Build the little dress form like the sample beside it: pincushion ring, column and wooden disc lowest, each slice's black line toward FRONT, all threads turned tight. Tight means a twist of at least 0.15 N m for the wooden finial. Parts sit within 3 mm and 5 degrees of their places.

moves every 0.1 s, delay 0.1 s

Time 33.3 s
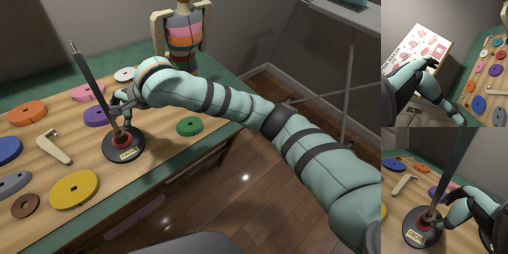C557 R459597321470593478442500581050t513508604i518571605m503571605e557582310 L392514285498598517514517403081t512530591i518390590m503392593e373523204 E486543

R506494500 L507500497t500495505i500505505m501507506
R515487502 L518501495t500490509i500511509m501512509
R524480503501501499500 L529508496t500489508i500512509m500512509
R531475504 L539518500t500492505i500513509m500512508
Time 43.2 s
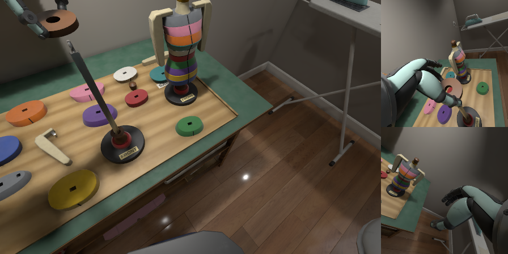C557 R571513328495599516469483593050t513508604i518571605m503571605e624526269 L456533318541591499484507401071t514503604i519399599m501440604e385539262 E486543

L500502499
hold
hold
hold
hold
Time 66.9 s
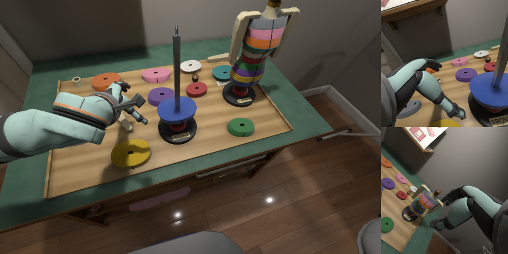C557 R571513328495599516469483593050t513508604i518571605m503571605e623526267 L469590328540584535551511415081t513520598i518401598m503401600e393569270 E486543

B500489524
hold
hold
hold
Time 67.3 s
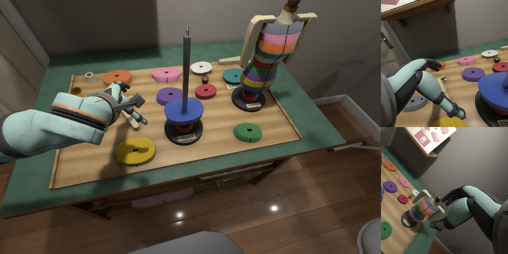C557 R571513328495599516469483593050t513508604i518571605m503571605e623526269 L469590328540584535551511415081t513520598i518401598m503401600e393569268 E486543

hold
hold
hold
hold
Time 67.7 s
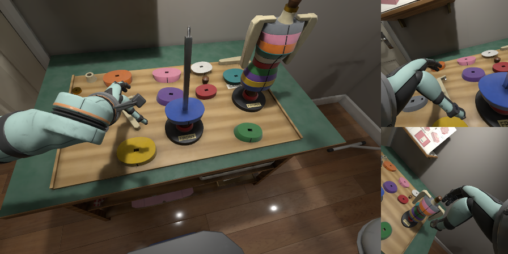C557 R571513328495599516469483593050t513508604i518571605m503571605e623526270 L469590328540584535551511415081t513520598i518401598m503401600e394569268 E486543

hold
L499502493498502502500t500499501i500501501m500501501
L499507488495505505500t500494503i500507504m500507504
L498510483493508509500t500489505i500512506m500512505
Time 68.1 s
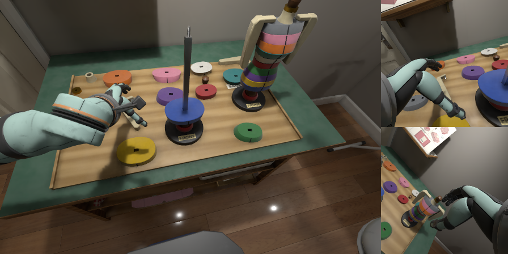C557 R571513328495599516469483593050t513508604i518571605m503571605e624526270 L469592326539586532549511413081t512519599i518401599m503401600e394569268 E486543

L498512479491511512500t500490505i500512506m500512504
L499513476490513515500i500511503m500511502
L499514475490514516500t500494502i500509502m500510501
L499514475491514516500t500490501i500506500m500506500
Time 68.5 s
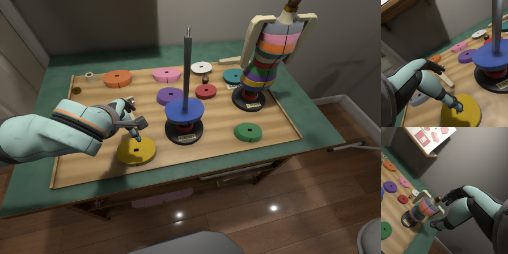C557 R571513328495599516469483593050t513508604i518571605m503571605e623526270 L468598316525596515531506405080t512509604i518416605m504416605e393566268 E486543

L499513478493513516500i500505500m500505500
L499512483494511514500t500496500i500504500m500504500
L500511488495509511500t500496500i500503500
L500511493497506507500i500502500
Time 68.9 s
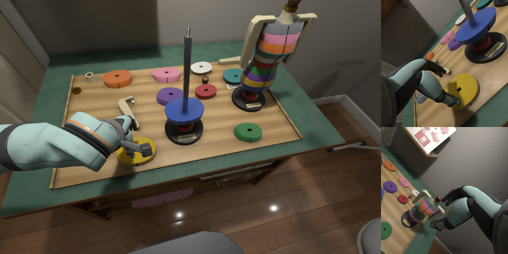C557 R571513328495599516469483593050t513508604i518571605m503571605e623526270 L467605308504600502513502401065t512500605i518423605m504423605e394564270 E486543

L500510496499503503500t501487500i500508500m500504500
L500505498t501500500i500501500m500501500
Lt500493500i500505500m500503500
L499499499t500504500i500497500m500499500
